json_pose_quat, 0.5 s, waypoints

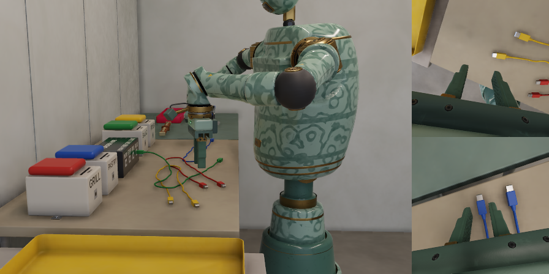R 205 -738 48, -17 -46 -87, -93 35 -1, 30. L 395 259 145, 1 0 -100, -1 -100 0, 42. Base. Camera 631 1486 443, -20 -96 -18, -98 20 0
{"right": {"position": [0.205, -0.738, 0.048], "rotation": [0.207, 0.549, -0.796, 0.148], "gripper": 0.030}, "left": {"position": [0.395, 0.259, 0.145], "rotation": [0.001, 1.000, -0.004, 0.003], "gripper": 0.042}, "base": [0.000, 0.000, 0.000]}

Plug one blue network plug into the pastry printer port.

{"right": {"position": [0.203, -0.744, 0.017], "rotation": [0.209, 0.549, -0.796, 0.147]}}
